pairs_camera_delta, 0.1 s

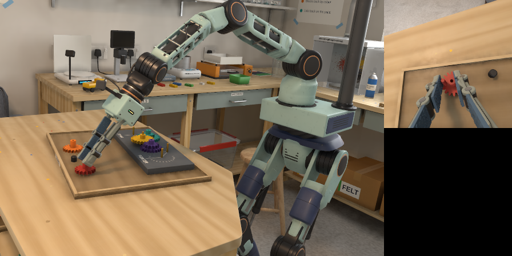R -267 70 1036, -57 82 -11, -56 -28 78, 25. Camera 441, 8 -96 -28

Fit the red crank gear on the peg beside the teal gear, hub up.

position x=+3 y=-30 z=-7 rotation rx=+0.0 ry=+0.0 rz=+0.0 grip=-25
